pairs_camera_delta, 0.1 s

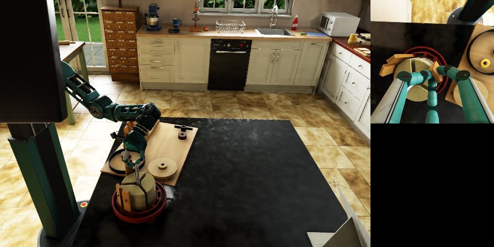R -239 173 1151, -30 87 38, 41 -25 88, 5, tips 0 -6 148, 16 9 153, -6 3 149. Base. Camera 952, 2 -85 -53

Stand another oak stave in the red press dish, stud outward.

position x=-2 y=+4 z=+3 rotation rx=+0.3 ry=+0.2 rz=-0.2 grip=+20 thumb thumb_x=+0 thumb_y=+19 thumb_z=-14 index index_x=-37 index_y=-21 index_z=-29 middle middle_x=+27 middle_y=-16 middle_z=-25 | base forward=+0 left=+0 turn_left=+0.0
